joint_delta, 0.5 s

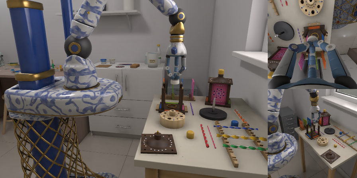R joints -13 21 5 110 -8 50 -122, 468 104 171, 1 -7 -100, -81 58 -5, 1, tips 0 -8 146, 9 5 147, -6 3 146. Torso joints 527. Base. Camera 463 -757 363, -20 94 -28, 98 21 -2

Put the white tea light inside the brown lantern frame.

R469583513527467390521499t501511494i486490491m511495493 B500500500
